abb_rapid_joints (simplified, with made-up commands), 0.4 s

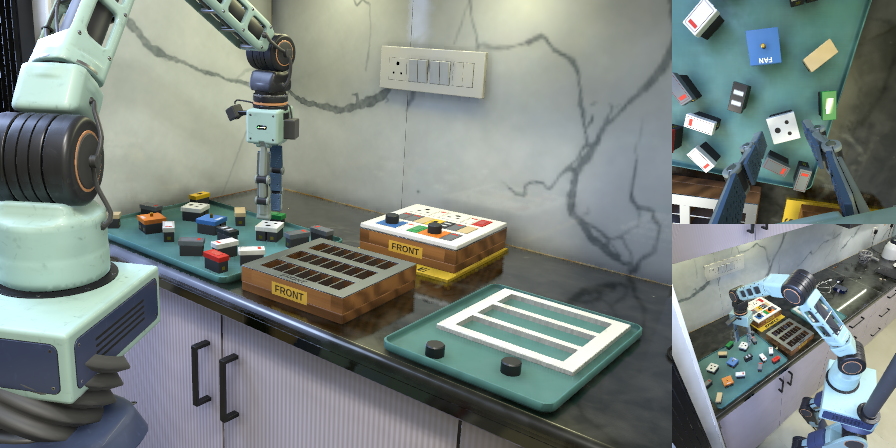R joints -6 37 -27 92 19 56 65, 550 -123 73, 0 0 -100, 100 -4 0, 56. Torso joints 333. Base. Camera -719 -489 421, 94 18 -28, 19 -98 3
MoveAbsJ [-6.0,36.6,-27.4,91.6,19.4,56.5,65.0], v10, fine, tool0;
g_MoveTo 55.7;
Set_torso [333.3];
Set_base [0.0,0.0,0.0];

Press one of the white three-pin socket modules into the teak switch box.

MoveAbsJ [-5.5,38.5,-26.6,92.6,20.5,53.6,64.2], v60, fine, tool0;
Set_base [-0.2,-0.2,0.0];
